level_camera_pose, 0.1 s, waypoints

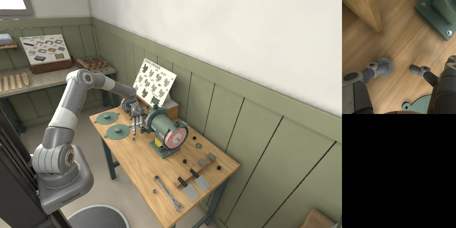R -156 865 1029, 40 89 -23, -23 -15 -96, 49, tips 0 -37 159, 30 123 159, 0 35 161, -30 124 157. Base. Camera 882, 3 58 81, 100 -5 0
R461716507540589477477485404049t500500500i500500500m500500500r500500500 B500500500

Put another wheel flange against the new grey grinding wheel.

R450717503540589476477484404050t500498502i500502498m500501500
